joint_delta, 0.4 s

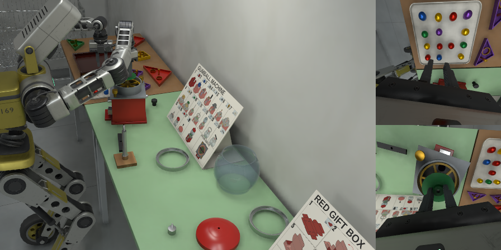R joints 108 -7 -84 61 -76 102 -125, 438 94 224, 0 0 -100, -28 96 0, 25. L joints 123 75 -110 110 -78 99 -71, 379 363 157, 0 0 -100, 97 -26 0, 26. Torso joints 319. Base. Camera 29 -1518 1024, 34 77 -54, 92 -38 5

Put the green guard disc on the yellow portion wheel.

R492507495519493488508476 B500500500
